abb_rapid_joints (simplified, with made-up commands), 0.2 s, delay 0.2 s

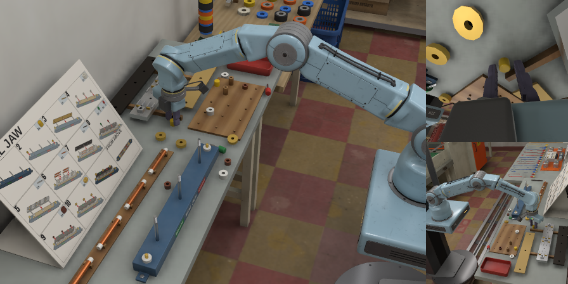R joints 4 64 8 53 -29 75 -78, 748 -12 23, 0 0 -100, 87 -50 0, 26. Torso joints 505. Base. Camera 238 1097 1003, 25 -71 -66, -94 -33 0
MoveAbsJ [4.0,63.6,7.6,52.9,-28.6,75.4,-78.4], v10, fine, tool0;
g_MoveTo 26.4;
Set_torso [505.3];
Set_base [0.0,0.0,0.0];

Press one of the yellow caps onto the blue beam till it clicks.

MoveAbsJ [4.1,64.6,7.6,51.7,-28.7,75.6,-78.7], v30, fine, tool0;
